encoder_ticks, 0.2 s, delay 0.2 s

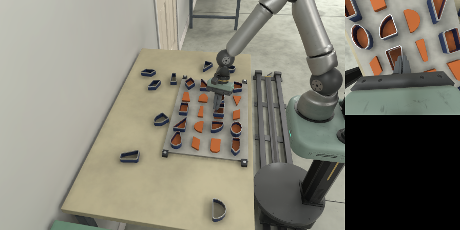R joints 47 33 51 124 -10 29 -69, 467 44 52, 9 34 -94, 97 -25 0, 1. Torso joints 507. Base. Camera 441 1004 915, 17 -70 -69, -98 -19 -5
2583,2419,2628,3463,1938,2381,1260,1,507,0,0,2048

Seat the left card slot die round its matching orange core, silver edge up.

2567,2435,2608,3468,1925,2360,1265,0,507,0,0,2048
